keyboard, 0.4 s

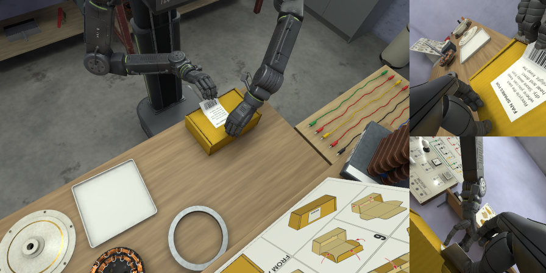R 63 664 522, 44 49 -75, 40 -86 -32, 33, tips 11 17 104, 18 62 106, 3 62 105, -11 63 102, -23 64 92. L 143 688 416, 2 100 -4, 75 1 67, 24, tips 14 -22 104, 17 -57 105, 3 -59 105, -10 -60 102, -23 -62 92. Base. Camera 778, 5 88 48, 100 -6 0

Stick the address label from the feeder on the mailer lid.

R> d2 r1 s4 x1 thumb 1 0 0 L> z3
